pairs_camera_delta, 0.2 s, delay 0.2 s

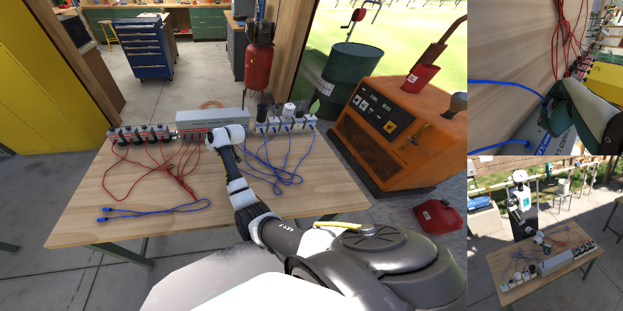R -82 -61 812, 6 -15 99, -94 32 11, 3, tips 18 34 106, 18 58 108, 6 45 63, -10 43 56, -22 42 51. Base. Head -22 48. Camera 635, 0 -66 -75

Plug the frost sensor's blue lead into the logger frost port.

position x=+24 y=-39 z=+45 rotation rx=+0.9 ry=+3.8 rz=+0.6 grip=-2 thumb thumb_x=+2 thumb_y=+17 thumb_z=-9 index index_x=+3 index_y=-17 index_z=-11 middle middle_x=+0 middle_y=+0 middle_z=+0 ring ring_x=+0 ring_y=+0 ring_z=+0 little little_x=+0 little_y=+0 little_z=+0 | base forward=+0 left=+0 turn_left=+0.0
